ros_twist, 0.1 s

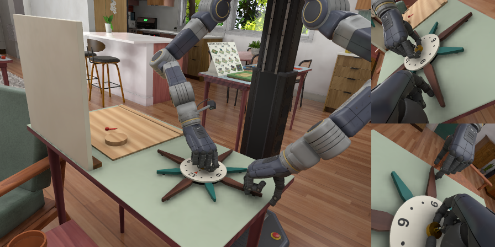R 443 80 796, 0 0 -100, 21 98 0, 11, tips 17 28 105, 19 65 107, 6 44 71, -10 40 63, -21 39 57. L 432 266 798, 0 0 -100, -13 99 0, 35, tips 15 -12 124, 15 -81 125, 7 -44 75, -10 -40 66, -22 -39 60. Base. Camera 1006 496 1217, -70 -62 -37, -68 73 6

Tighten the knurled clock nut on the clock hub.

right_twist: {linear: {x: 0.002, y: -0.001, z: -0.008}, angular: {x: -0.01, y: 0.00, z: -1.55}}
right_gripper: {position: 0.000}
right_thumb: {thumb_x: 0.001, thumb_y: 0.023, thumb_z: -0.008}
right_index: {index_x: 0.006, index_y: -0.029, index_z: -0.009}
right_middle: {middle_x: 0.000, middle_y: 0.000, middle_z: 0.000}
right_ring: {ring_x: 0.001, ring_y: -0.002, ring_z: -0.016}
right_little: {little_x: 0.000, little_y: 0.000, little_z: 0.000}
left_twist: {linear: {x: 0.000, y: 0.000, z: 0.000}, angular: {x: 0.00, y: 0.00, z: 0.00}}
left_gripper: {position: 0.036}
left_thumb: {thumb_x: 0.000, thumb_y: 0.000, thumb_z: 0.000}
left_index: {index_x: 0.000, index_y: 0.000, index_z: 0.000}
left_middle: {middle_x: 0.000, middle_y: 0.000, middle_z: 0.000}
left_ring: {ring_x: 0.000, ring_y: 0.000, ring_z: 0.000}
left_little: {little_x: 0.000, little_y: 0.000, little_z: 0.000}
cmd_vel: {linear: {x: 0.000, y: 0.000}, angular: {z: 0.00}}
